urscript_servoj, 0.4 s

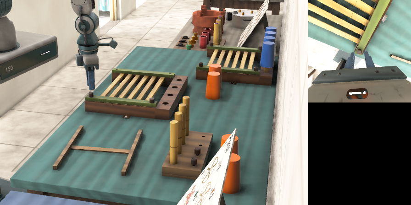R joints -10 36 3 134 -6 10 -25, 406 80 879, 0 1 -100, 68 -74 -1, 30. Torso joints 600. Base. Camera 1368 -1343 1542, -41 82 -40, 89 45 0
servoj([-0.1764, 0.6224, 0.0490, 2.3341, -0.0967, 0.1817, -0.4308])
rq_move(186)
set_torso([0.600])
set_base([0.000, 0.000, 0.0000])

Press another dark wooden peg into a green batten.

servoj([-0.0614, 0.5199, 0.0553, 2.2213, -0.0553, 0.4019, -0.4331])
